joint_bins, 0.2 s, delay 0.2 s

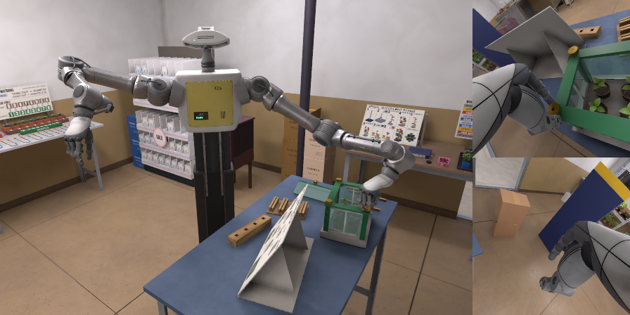R joints 51 109 -60 136 60 -54 72, 523 -453 439, 0 0 -100, 98 -21 0, 21, tips 14 24 134, 17 77 136, 7 47 80, -11 43 71. L joints 29 52 4 55 81 -102 -94, 556 606 184, 0 0 -100, -18 98 0, 9, tips 16 -32 134, 17 -67 135, 7 -48 68, -11 -46 60. Torso joints 898. Base. Camera 1614 -1 851, -93 7 -37, 9 100 -2

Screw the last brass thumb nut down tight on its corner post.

128 128 128 128 128 128 128 52 128 128 128 128 128 128 128 128 128 128 128 128 129 128 127 126 128 128 127 0 128 128 128 128 128 128 128 128 128 128 128 128 128 128 128 128
